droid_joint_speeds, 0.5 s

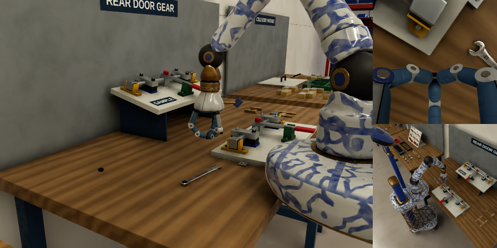R joints 35 32 33 119 -28 36 -77, 457 -51 66, 1 1 -100, -7 100 1, 8, tips 0 -12 131, 10 5 131, -11 6 131. Torso joints 578. Base. Camera -4 796 376, 52 -81 -26, -84 -54 0

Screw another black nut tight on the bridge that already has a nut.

[0.64, 0.03, 0.21, -0.06, -0.10, 0.13, -1.18, 1.00, 0.000, 0.000, 0.000, 0.000, 0.002, 0.001, -0.001, -0.003, 0.001, 0.000, 0.000, 0.000, 0.000]
